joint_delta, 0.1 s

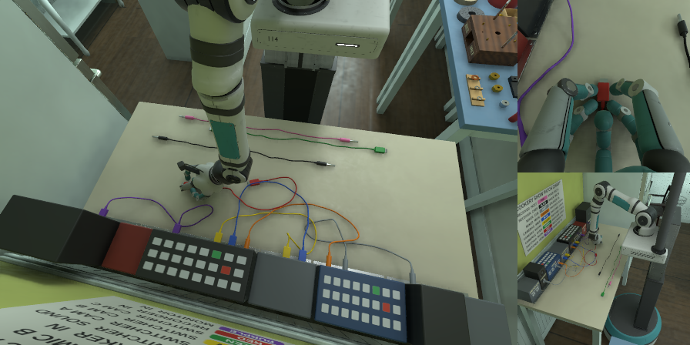R joints 12 66 108 78 -44 136, 485 -267 13, 6 -71 -70, -63 52 -58, 25, tips 0 -28 146, 27 -9 147, 8 10 144, 12 -17 93, -15 -8 145. Torso joints 856. Base. Camera 708 59 735, -39 -15 -91, -22 97 -7

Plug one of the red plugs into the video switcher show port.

R503499498504507493499t500500500i500500499m498499501r500500500l505506500 B500500500
